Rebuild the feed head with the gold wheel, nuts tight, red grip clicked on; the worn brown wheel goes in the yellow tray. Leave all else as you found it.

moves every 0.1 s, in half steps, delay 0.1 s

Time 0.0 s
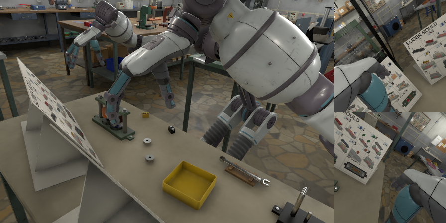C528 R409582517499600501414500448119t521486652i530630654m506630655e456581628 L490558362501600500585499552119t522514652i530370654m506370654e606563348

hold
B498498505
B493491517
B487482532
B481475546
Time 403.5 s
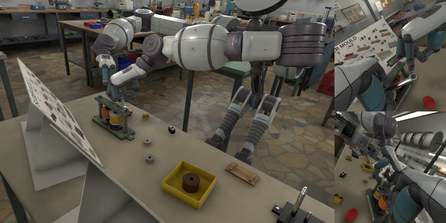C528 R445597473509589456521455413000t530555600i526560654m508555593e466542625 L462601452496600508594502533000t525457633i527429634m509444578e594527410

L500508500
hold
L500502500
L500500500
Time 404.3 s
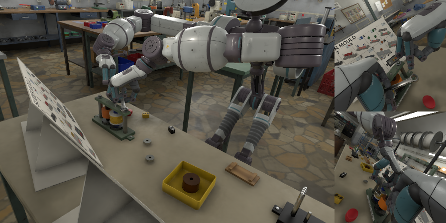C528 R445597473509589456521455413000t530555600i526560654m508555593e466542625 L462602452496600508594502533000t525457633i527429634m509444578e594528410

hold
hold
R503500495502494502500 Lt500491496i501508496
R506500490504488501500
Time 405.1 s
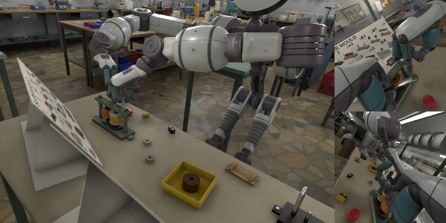C528 R448597471513592462534460415000t530555600i526560654m508555593e463540618 L463602452496600508594502533000t525457633i527429634m509444578e594528410

R522500489509484502500
R520498498504494501500 L502498498
R519500504500502500500 L503498497500504500500
R520500506500506500500 L506498499500510502500e511500493
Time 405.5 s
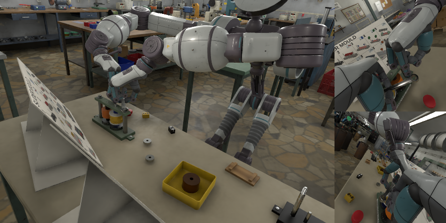C528 R453598469515594469546466418000t530555600i526560654m508555593e462538611 L463602452496600508594502533000t525457633i527429634m509444578e594528410

R522500507500512500500 L510500500500516502500
R527500508500516500500 L512500499502520500500
R533500509500518500500 L514500499502526500500
R539500508500520500500 L518500498500530500500
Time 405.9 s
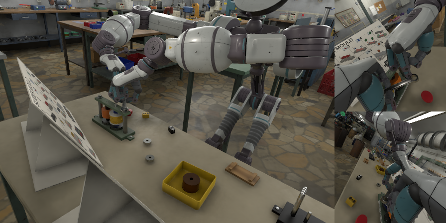C528 R458598470512594468538466414000t530555600i526560654m508555593e464537618 L465602452496600508598502521000t525457633i527429634m509444578e597529407

R543500507500520500500 L520500498500530500500e523514484
R542500505500520500500i500498499e510486516 L520500496502530500500e520514487
R542500503500520500500e511480522 L517498494502530500500
R543502500500522500500i500497499e512468516 L517502494502530500500
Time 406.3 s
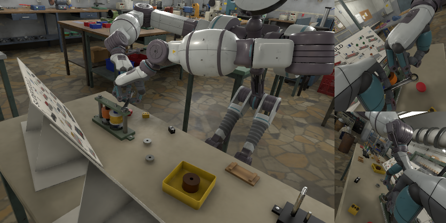C528 R465597471508594467526466410000t530555600i526560654m508555593e466534622 L468601453498600509600502501000t525457633i527429634m509444578e601531405

R542498497498522500500i499501500e513444501 L517498492502530500500
R544500494500520500500i499500500e513424487 L519500492502530500500
R535498492500516500500i500499499e515412476 L513498493502524500500
R528500496500512500500i499500500e518412469 L511502493502518500500
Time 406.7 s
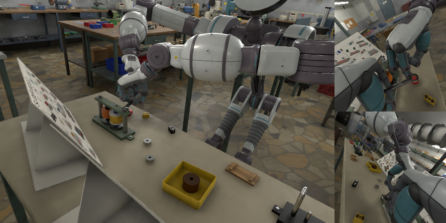C528 R472598471503594466512466407000t530555600i526560654m508555593e468524623 L472601452500600509598502479000t525457633i527429634m509444578e604536402

R524502499502508500500e509456486 L507500494502516500500
R524500497502508500500i499502501e498508498 L507500494500514500500
R527502492500512500500i500499500e488548509 L508500492500518500500
R534500488500518500500i500497499 L510500491502524500500
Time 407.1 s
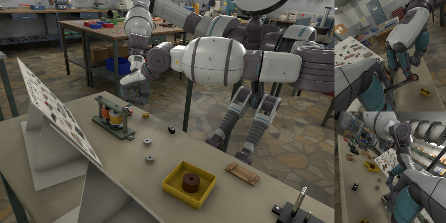C528 R477598470500594466504466406000t530555600i525562654m508555593e470515620 L474602451501600509595502468000t525457633i527429634m509444578e605540401

R539500483500520500500i500495498 L514500489502528500500
R541500480498520500500 L513498487502530500500
R539498481498520500500i501495498 L511498487500528500500
R533498482498518500500i500498499 L510500490500526498500
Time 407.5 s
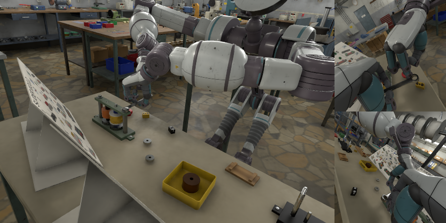C528 R484598467496594467491466406000t530555600i526560653m508555593e467526620 L477601449502600509586503450000t525457633i527429634m509444578e605547401

R529500483498512500500i500499499 L508500490502522498500
R524500486500508500500 L506502492502516500500
R517500492500506500500i499501500 L503500495
R511498495 L501500496e496494501
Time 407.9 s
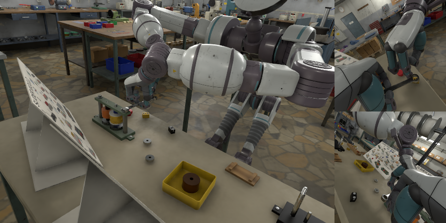C528 R488598464492594467481466408000t530555600i526559652m508555593e464528614 L479601448503600509577503436000t525457633i527429634m509444578e604551401

Ri501495498 L500500498500502498500
Ri500499500
Ri501492497
Ri500496499
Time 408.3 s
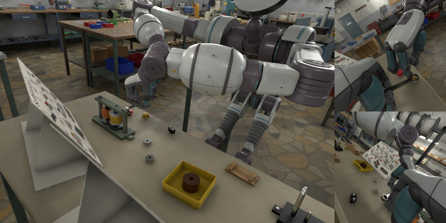C528 R489598464492594467480465408000t530555600i526559653m508555593e464528614 L479601448504600508576502436000t525457633i527429634m509444578e604550401

R500500502i501494497 L500502498502498500500
R496500509i501492497 L498500498502496500500
R484500522500502502500i502491496 L496500501500494500500
R473500533500508502500i501494497 L496500501500492500500
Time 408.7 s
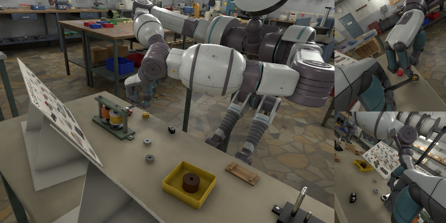C528 R488597465492594467480466408000t530555600i527552650m508555593e465529617 L479601448504600509578502437000t525457633i527429634m509444578e604550401

R475500532500518500500i499503502 L496502501500492500500
R487500525502528498500i498508504 L496500501500492500500
R494500520502534500500i498509504 Lt500490495
R498500517502534500500 Lt500494497i501505498m500500501
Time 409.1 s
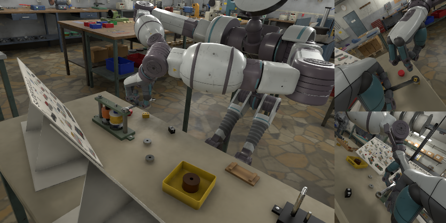C528 R483597472487594468466466412000t530555600i526557653m508555593e466532621 L478601448504600509581502441000t525456633i527430634m509444578e604549401

R497500515502532500500 Lt500497499i501502500m500501502
R497500515502530502500 Lt500498499m500501505
R496500511500524502500
R499500506500516502500 Lt500497499m500501504
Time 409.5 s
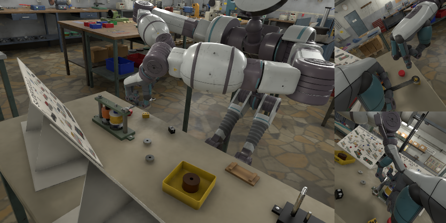C528 R483597475481594472449466421000t530555600i526560654m508555593e465530618 L478601448503600509581502441000t525456633i528430635m509445581e604549401

Li500503499
R500500500502502500500 L500500500m500500502
Lm500500502
Li500503498
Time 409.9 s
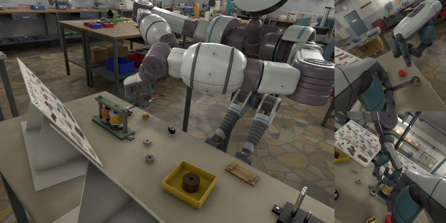C528 R482597476479594474443467425000t530555600i526560654m508555593e465529616 L478601448504600509581502441000t524456633i528430635m509446585e604549401

hold
L500500502
L503500503
L504498509
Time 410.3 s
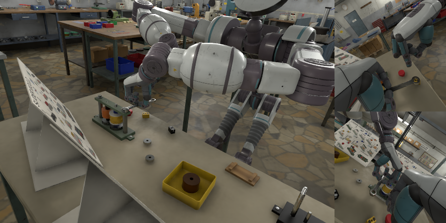C528 R482597476479594474444467425000t530555600i526560654m508555593e465529616 L478601448504600509581502441000t524456633i527430635m509446586e604549401

L507496513
L507494515
L507492515
L507490515
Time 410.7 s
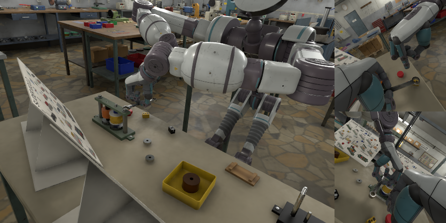C528 R482597476479594474444467425000t530555600i526560654m508555593e465529616 L479601451504600509581502441000t524456633i527430635m509446586e605548401

L507488513
R495500503500496500500 L502484508509496496500e497490503
R489498505500492502500e504518528 L495480505520492489500e491504506
R477496509497486503500e512530551 L487482505521484491500e493504504
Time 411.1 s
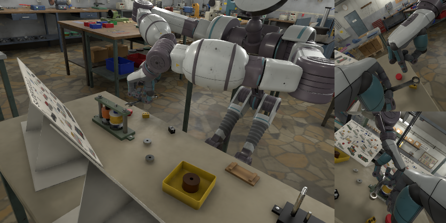C528 R482597476480594474445467423000t530555600i526560654m508555593e465530618 L480597453505599513582503443000t524456633i527430635m509446586e605547401

R466500512493478504500e519542567 L484496510511478495500
R459494511489472507500 L482490510502474500500
R458496514489470507500 L484494512498472500500
R456496512487470505500 L482498510498472500500
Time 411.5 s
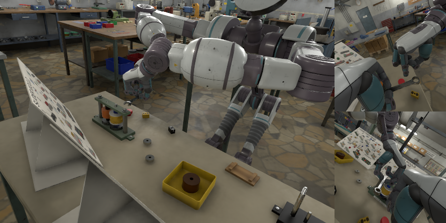C528 R475597478481592466460461417000t530555600i526560654m508555593e470538632 L477596456506598521591504458000t524456633i527430635m509446586e605544401

R454500506488470503500 L479498507500472500500
R454504504492470502500 L479500507500470502500
R453500500496472499500e509504514 L480500504500470502500e497458507
R461498499498476498500e503484503 L484498504500476500500
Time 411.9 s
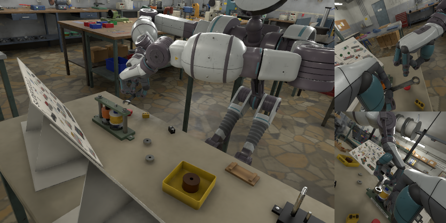C528 R465597479487590457479456413000t530555600i526560654m508555593e473542639 L472596457501598522598504478000t524456633i527430635m509446586e604537402

R470496496498480498500e499462488 L486498503498482500500
R476498495500484500500e497460488 L488496501498484502500
R475502498500486500500 L492506500500486500500
R474498496500486500500 L488496501500486500500
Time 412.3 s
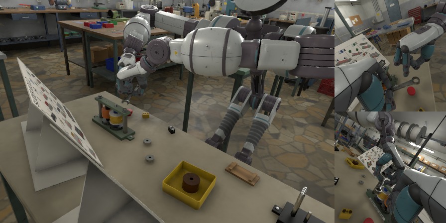C528 R460596479493589456490455411000t530555600i526560654m508555593e473536638 L470596458499598522600503491000t524456633i527430635m509446586e603532404

R477500497500488500500 L490502502500486500500
R480500494500488500500e491516490 L490500502498488500500
R481502496500488500500 L490500500498488500500
R478498495500486500500 L488498501500486502500
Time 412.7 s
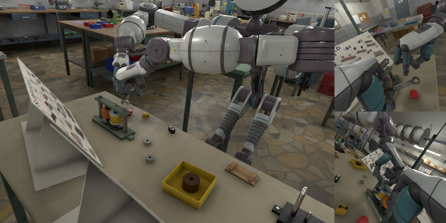C528 R455596478497589455499455411000t530555600i526560654m508555593e472535635 L467596458497598521600503501000t524456633i527430635m509446586e601528405

R472502492500480500500 L487502499500482500500
R466500487500476500500 L483498498500478500500
R463502484500474500500 L479498497500474500500
R463502480500472500500 L479502497500472500500
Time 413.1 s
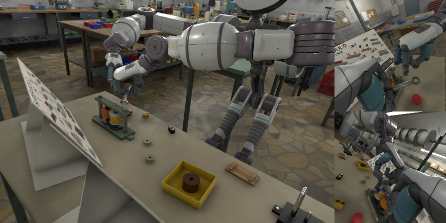C528 R450596476504590456511456411000t530555600i526560654m508555593e469540631 L464595458494598521599503514000t524456633i527430635m509446586e599525407

R462502476500472498500 L481504496498472500500
R464504475500474498500 L480504494498472500500e476478522
R471504480500478500500 L485504495498478500500
R480504486500484500500 L489504496498484500500
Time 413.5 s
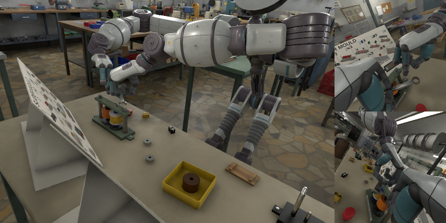C528 R442597470514589457530455416000t530555600i526560654m508555593e463544617 L459596456490598519593503536000t524456633i527430635m509446586e593520412

R490498490500492500500 L495498497500490500500
L500498500500496500500
R500500500
L500500502
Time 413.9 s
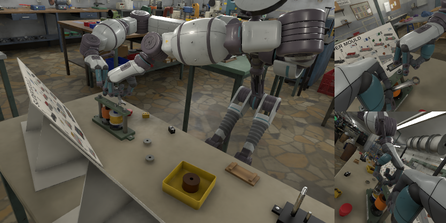C528 R440597469517589458535455418000t530555600i526560654m508555593e462544614 L458597456488598518591503541000t524456633i527430635m509446586e593520413

hold
hold
L500488500
L505472497
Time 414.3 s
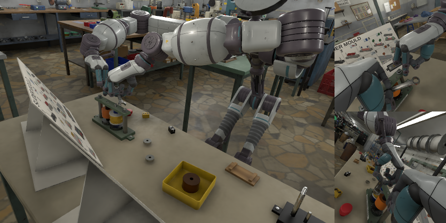C528 R440598469517589458535455418000t530555600i526560654m508555593e462544614 L458597456488598518591503541000t524456633i527430635m509446586e593520413

L527458484498496500500e529468493
L551456470498492498500e548462485
L574466456497490497500e568466474
L590484447497488495500e579472470
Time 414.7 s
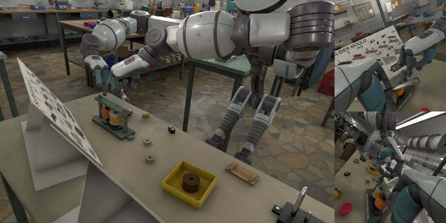C528 R440598469517589458535455418000t530555600i526560654m508555593e462544614 L463589453488598517590504544000t524456633i527430635m509446586e598515411

L595496441497486495500e585480468
L595500441497486495500t502496498e586486470
L593500442497486495500e584486475
L593500442497486495500e587490476
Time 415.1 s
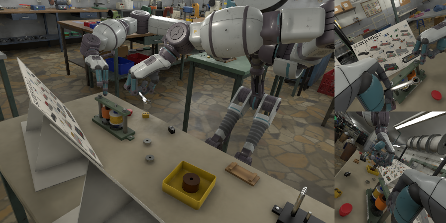C528 R440598469517589458535455418000t530555600i526560654m508555593e462544614 L483587441489599513585503552000t524456633i527430635m509446586e616510404

L595500441496486493500e584492481
R500500500 L597502441496486493500e587492484
L595500441498486492500e589494486
L595500441498486492500e590500488
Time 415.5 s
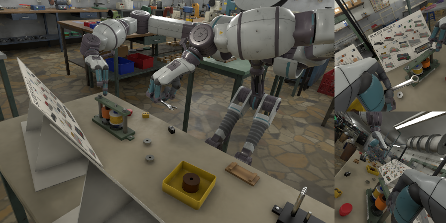C528 R440598469517589458535455418000t530555600i526560654m508555593e462544614 L506587427491599509579501562000t525456633i527430635m509446586e640508399

L595500441496486493500t501494497i501505498m500500499e589518486
L595502441497486495500e594538483
L595502441499486494500t501493497m500499497e594534489
L595500441498486492500t501492497i501506497e592520498
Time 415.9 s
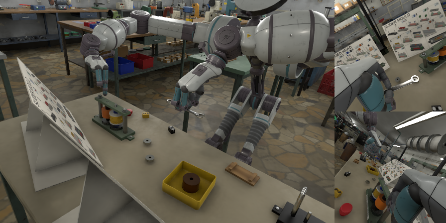C528 R440598469517589458535455418000t530555600i526560654m508555593e462544614 L524587417493600507573500569000t525456634i527430635m509446586e656512396

L593500442498486492500e588532498
L593498442496486493500t501491496i501508496m500500498e590546498
L595502439498486492500e592536506
L595502439498486492500e589526513
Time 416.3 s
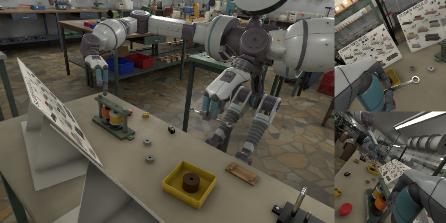C528 R440597469517589458535455418000t530555600i526560654m508555593e462544614 L547587403497600505564498577000t524455634i527430635m509445582e681522396

L593510442498486492500e586526515
L588522447499486494500m500500499e580530517
L570554457499490494500e558536511
L548582469499494496500e538538506
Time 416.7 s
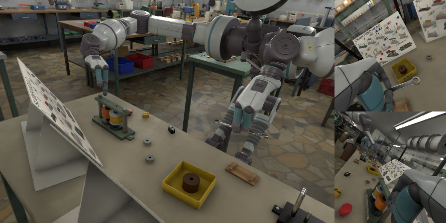C528 R440597469517589458535455418000t530555600i526560654m508555593e462544614 L564590392500600504557497582000t524455634i527430635m509445582e694526399

L525594482499496496500e512534497
L507588494e496528493
L500566500e494518493
L500542500
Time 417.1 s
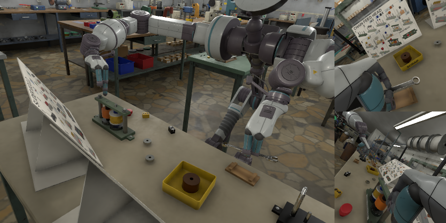C528 R440597469516589458535455418000t530555600i526560654m508555593e462544614 L571608388502600504554495584000t524455634i527430635m509445581e698534399

L500518500
hold
hold
hold
